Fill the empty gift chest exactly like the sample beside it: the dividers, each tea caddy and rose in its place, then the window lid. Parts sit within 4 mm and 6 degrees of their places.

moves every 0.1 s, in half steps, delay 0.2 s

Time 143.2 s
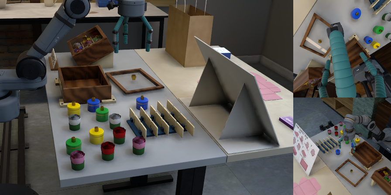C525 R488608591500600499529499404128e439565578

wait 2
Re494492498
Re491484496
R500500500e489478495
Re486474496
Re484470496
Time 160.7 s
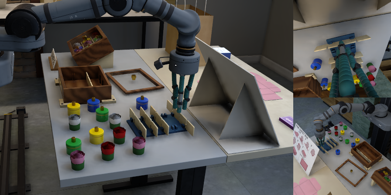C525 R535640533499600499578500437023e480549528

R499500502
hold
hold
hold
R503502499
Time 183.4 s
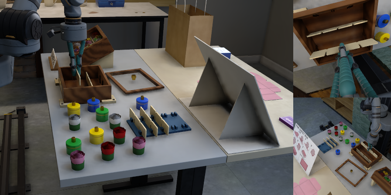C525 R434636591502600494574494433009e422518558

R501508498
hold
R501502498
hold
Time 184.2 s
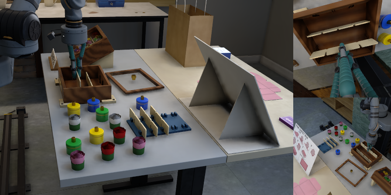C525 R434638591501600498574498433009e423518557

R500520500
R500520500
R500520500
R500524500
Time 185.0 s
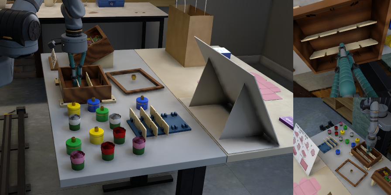C525 R434647590501600498574498433009e425524561

R500512500
hold
hold
R501504498500500500511
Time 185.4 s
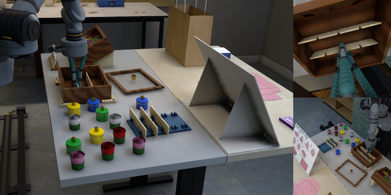C525 R434650591501600499574499433009e425526562

hold
hold
hold
hold
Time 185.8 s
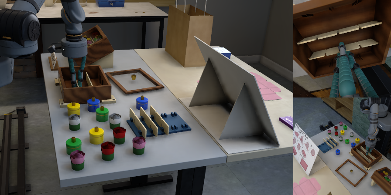C525 R434651590501600499574499433020e425526563

hold
R500480500
R500458500
R501438498
R506428492498500499503
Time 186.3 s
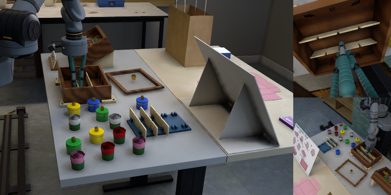C525 R434646590501600499574499433020e424523560

R525438472
R548458449499498502500
R564478431
R572492422
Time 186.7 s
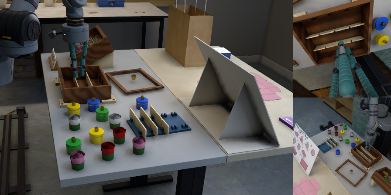C525 R440633584501600499574498433023e425514550

R573500420500498500500
R573502420
R573502420498498499500
R573502420
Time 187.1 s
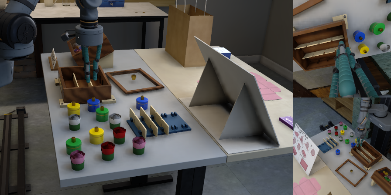C525 R455632567500600499575500434023e433513537

R573502420
R574502418500498500500
R574500418
R573500420499498497500e529518447
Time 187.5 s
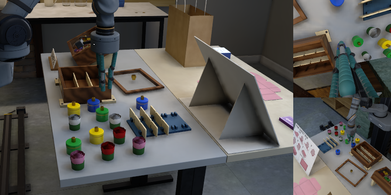C525 R471632549499600499576500435023e441514526

R573504420499498497500e534518451
R571508419e538522455
R569518425500498500500
R562528431
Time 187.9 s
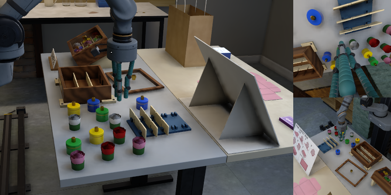C525 R487633531499600499577500436023e449518515

R546530448
R530526469
R514514487
R505504498499498497500
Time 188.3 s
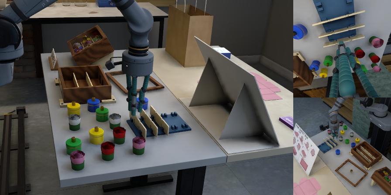C525 R497639519498600500577501436023e457525509

hold
hold
R499504502
R499506502
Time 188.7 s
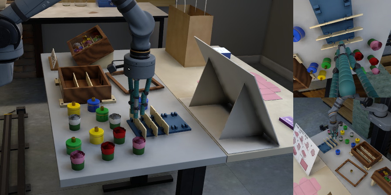C525 R498640519499600499578500437023e457526509

R499512502
R499520502
R500528500
R500530500
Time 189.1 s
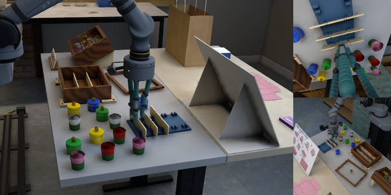C525 R498643519499600499578500437023e458527509

R500528500
R500522500
R500512500
hold
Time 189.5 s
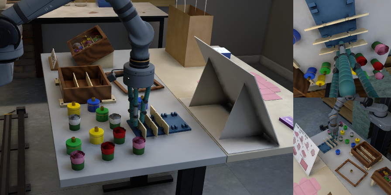C525 R498649519499600499578500437023e461531510

hold
R500500500500500500477
hold
hold
hold
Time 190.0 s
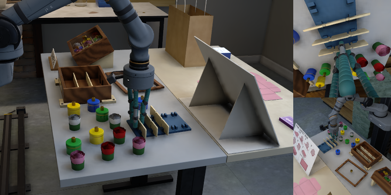C525 R498649519499600499578500437019e461531510

hold
hold
hold
hold
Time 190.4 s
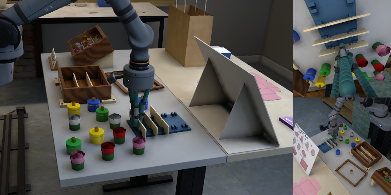C525 R498649519499600499578500437009e461531510

R500480500
R500460500
R500436500
R497422503
